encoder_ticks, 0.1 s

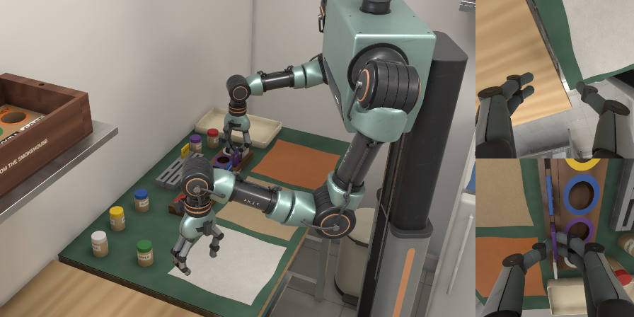R joints -17 39 103 37 -82 36, 337 -416 84, 1 0 -100, 88 -47 1, 1, tips 0 -10 145, 12 8 146, -12 9 146. L joints 8 -3 105 -3 -113 37, 449 224 179, 0 0 -100, -80 -61 0, 66, tips 0 42 146, 12 -41 146, -12 -41 146. Torso joints 901. Base. Camera 410 1232 1106, -4 -84 -54, -100 4 2
1850,2494,3216,2472,1112,2456,1,0,-10,145,12,8,146,-12,9,146,2140,2017,3244,2016,764,2464,66,0,42,146,12,-41,146,-12,-41,146,901,0,0,2048

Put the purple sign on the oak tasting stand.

1852,2490,3212,2468,1114,2453,0,0,2,139,12,-1,143,-12,1,142,2140,2017,3244,2016,764,2464,66,0,43,146,12,-41,146,-12,-41,146,901,0,0,2048
